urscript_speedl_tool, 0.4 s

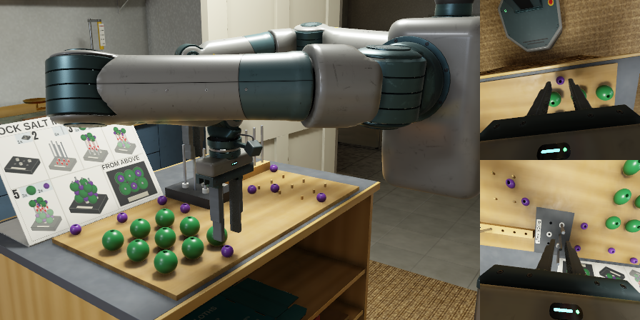R -133 355 1317, 0 100 0, -63 0 -78, 26. L -35 429 966, 0 100 0, -63 0 -78, 44. Base. Camera 502, -1 27 96, 100 2 0

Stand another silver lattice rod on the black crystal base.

speedl(in_tool([-0.001, -0.029, -0.119, 0.00, 0.00, 0.00]), a=5) # right
rq_move(204) # right
speedl(in_tool([0.000, 0.000, 0.000, 0.00, 0.00, 0.00]), a=5) # left
rq_move(167) # left
set_base([0.000, 0.000, 0.000])
